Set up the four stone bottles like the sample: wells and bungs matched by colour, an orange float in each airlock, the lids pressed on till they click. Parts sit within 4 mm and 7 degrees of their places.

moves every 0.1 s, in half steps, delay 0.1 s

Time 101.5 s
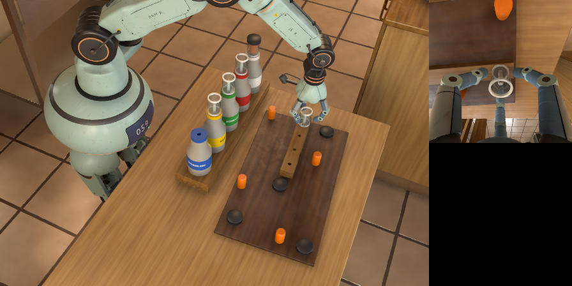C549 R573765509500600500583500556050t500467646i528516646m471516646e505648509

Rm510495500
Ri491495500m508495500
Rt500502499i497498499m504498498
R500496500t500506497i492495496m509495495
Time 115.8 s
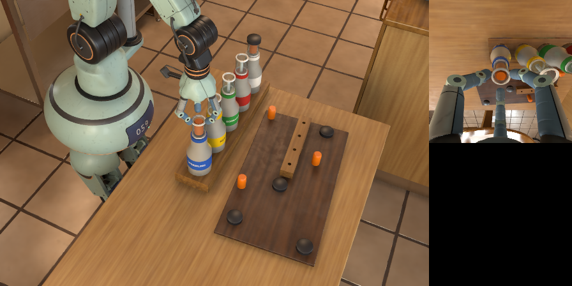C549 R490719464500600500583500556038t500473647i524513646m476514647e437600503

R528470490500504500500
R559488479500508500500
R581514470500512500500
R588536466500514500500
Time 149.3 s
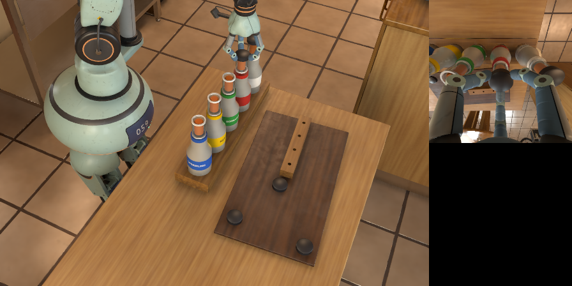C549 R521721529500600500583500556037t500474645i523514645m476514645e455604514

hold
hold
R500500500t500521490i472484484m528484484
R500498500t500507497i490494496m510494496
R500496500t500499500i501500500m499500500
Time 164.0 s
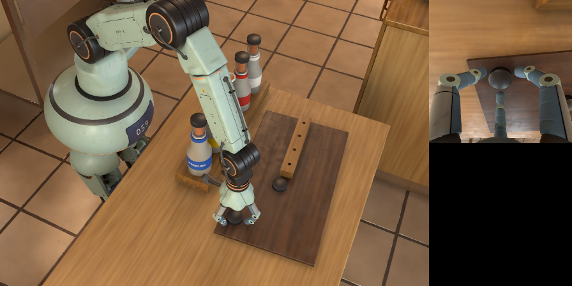C549 R515777424500600500583500556057t500464646i532518646m468518646e481642458

R500502500
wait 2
Rt500511500i491495500m509495500
hold
Rt500512500i490494500m510495500
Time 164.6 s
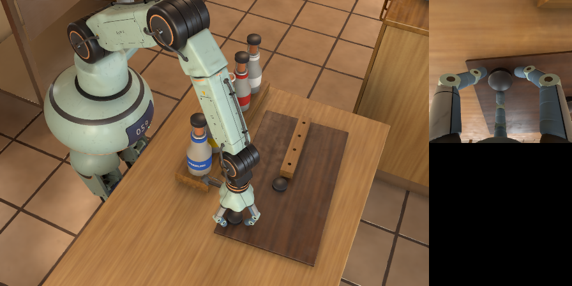C549 R515778424500600500583500556054t500465646i531518646m469518646e481642458

Rt500505500i496498500m504498500
Rt500510496i487492495m513492495
Rt500522489i472484484m527484484
Rt500531482i462478473m537478473
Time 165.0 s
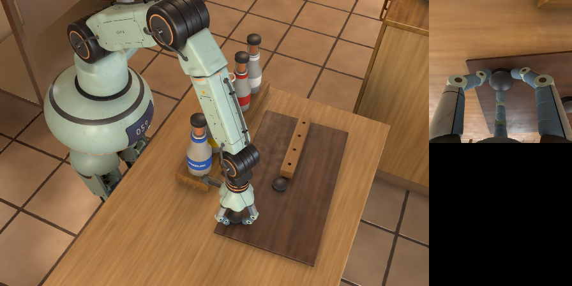C549 R515778424500600500583500556040t500473647i525515647m475515647e481642458

R500500500t500529483i463479474m536479474
Rt500528484
Rt500527485
Rm535479475
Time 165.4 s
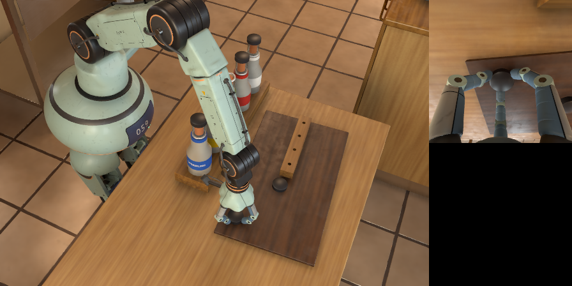C549 R515778424500600500583500556037t500476645i525514646m476514646e481642458

hold
R499488503
R500468504
R498442516
R495420533
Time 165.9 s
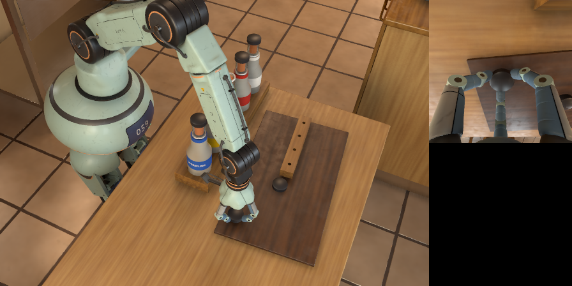C549 R515774425500600500583500556037t500476645i525514646m476514646e480640459

R490406548
R488408553
R488410558
R489410559
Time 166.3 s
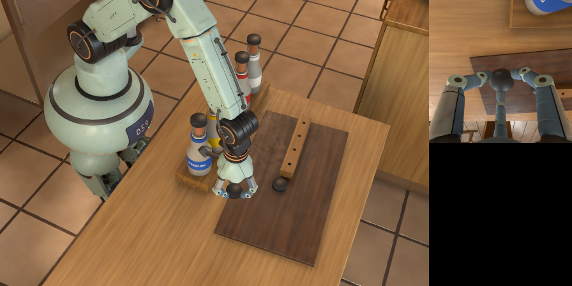C549 R513756434500600500583500556037t500476645i525514646m476514646e473625470

R488412562i462480474
R488414564
R488414568
R488418568
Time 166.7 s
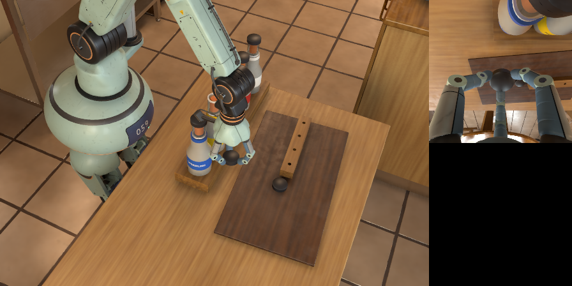C549 R511736447500600500583500556037t500476645i524515646m476514646e462611484

R486422574
R485428581
R484442590
R483462597
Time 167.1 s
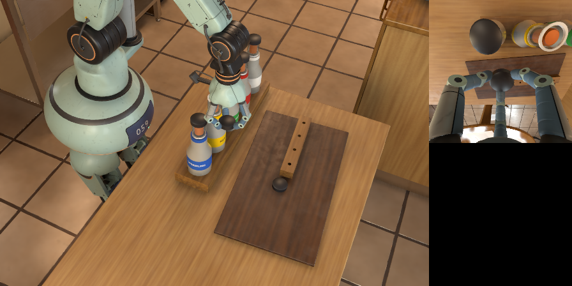C549 R508719463500600499583500556037t500476645i524515646m476514646e448603497

R484486590t500526486m536480475
R487506571
R493514544
R497508519
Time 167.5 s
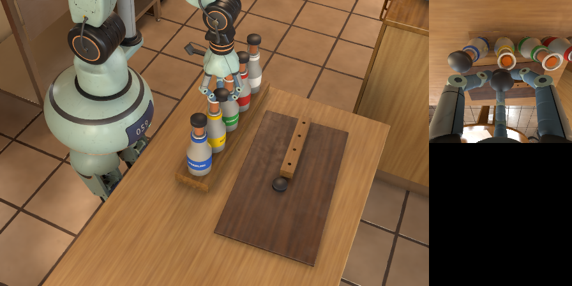C549 R504715482500600499583500556037t500476645i524515646m476514646e439600505

hold
hold
R485510505
R473520507
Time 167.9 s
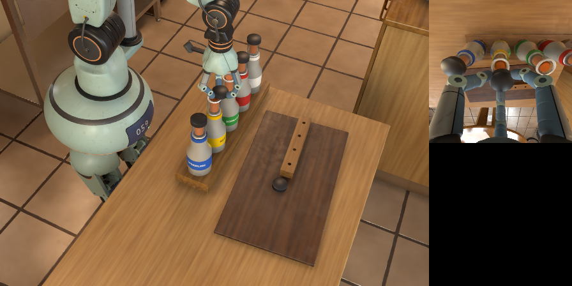C549 R504716484500600500583500556037t500476645i524515646m476514646e439600505

R478518505
R492514501
R500514500
R502514499
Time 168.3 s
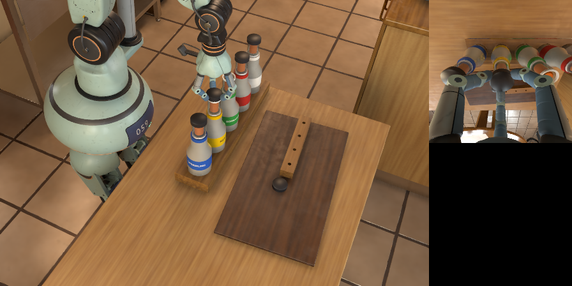C549 R500720485500600500583500556037t500476645i524515646m476514646e438599505

R500516500
R498518501
R500518500
R500520500i463481475m536481476
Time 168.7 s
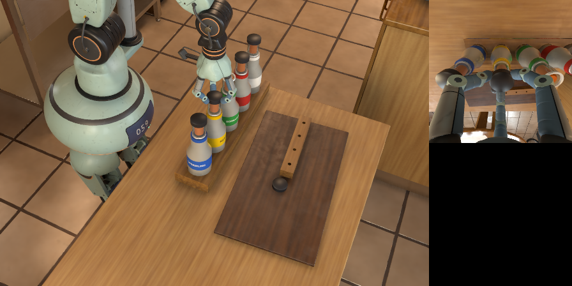C549 R500722485500600500583500556037t500476645i524515646m476514645e440600505

R500518500t500527485i464479476m535479476
R500516500
R500506500
R500496500
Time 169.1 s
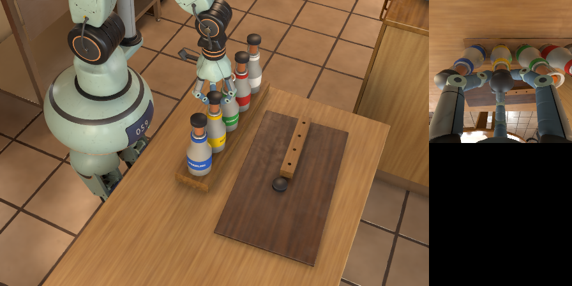C549 R500723485500600500583500556037t500476645i524514645m476514645e440600505

R500490500
R500484500
hold
R500496500
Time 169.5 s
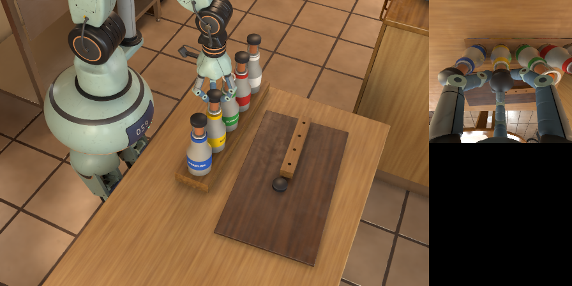C549 R500720485500600500583500556037t500476645i524514645m476514645e438600505

hold
hold
R500508500
R500516500
hold
